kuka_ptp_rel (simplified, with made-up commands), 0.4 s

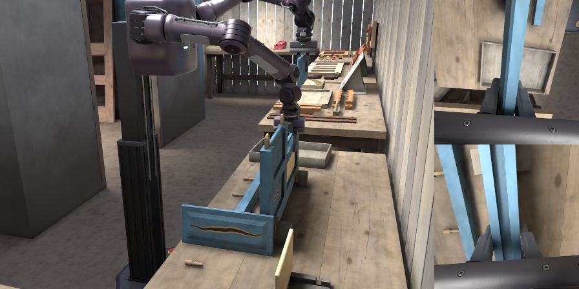R joints 85 -4 -124 60 -56 12 69, 521 22 189, 0 2 -100, 100 0 0, 32. L joints 131 45 -138 90 -73 27 37, 527 337 448, 0 0 -100, -100 1 0, 18. Torso joints 874. Base. Camera 747 -1506 692, -30 90 -30, 95 31 -3

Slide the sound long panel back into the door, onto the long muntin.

R: PTP_REL {A1 -0.16, A2 -0.11, A3 -0.08, A4 -0.31, A5 0.03, A6 0.15, A7 -0.13}
R: GRIP(51.8)
L: GRIP(0.2)
